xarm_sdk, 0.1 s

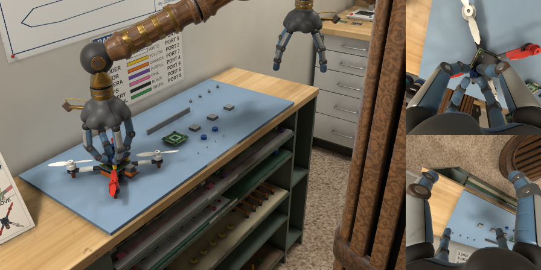R 602 -354 1061, 0 0 -100, 0 100 0, 195, tips 0 -110 179, 109 0 179, 0 109 179, -109 0 179. L 571 388 957, 0 0 -100, 100 1 0, 28, tips 0 24 179, 23 0 179, 0 -24 179, -24 0 179. Base. Camera -449 736 1598, 73 -47 -49, -55 -83 -3
right.set_servo_cartesian([601.8, -353.8, 1060.7, 179.9, -0.1, 180.0])
right.set_gripper_position(850)
right.move_thumb(0.0, -109.6, 178.9)
right.move_index(109.4, 0.0, 179.0)
right.move_middle(0.0, 109.4, 179.0)
right.move_ring(-109.4, 0.0, 179.0)
left.set_servo_cartesian([570.6, 388.4, 956.6, -179.8, 0.1, 90.6])
left.set_gripper_position(121)
left.move_thumb(0.0, 23.7, 178.9)
left.move_index(23.5, 0.3, 179.2)
left.move_middle(0.4, -23.7, 179.0)
left.move_ring(-24.2, 0.3, 179.3)
base.move(0.0, 0.0, 0.0)

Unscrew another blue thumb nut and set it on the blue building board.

right.set_servo_cartesian([602.0, -353.7, 1060.7, 180.0, -0.1, 180.0])
left.set_servo_cartesian([570.0, 388.4, 956.2, -180.2, 0.2, 65.1])
left.set_gripper_position(124)
left.move_thumb(0.0, 24.0, 178.9)
left.move_index(23.6, 0.3, 179.2)
left.move_middle(0.4, -24.4, 179.1)
left.move_ring(-24.7, 0.3, 179.4)
base.move(-0.1, 0.1, 0.0)
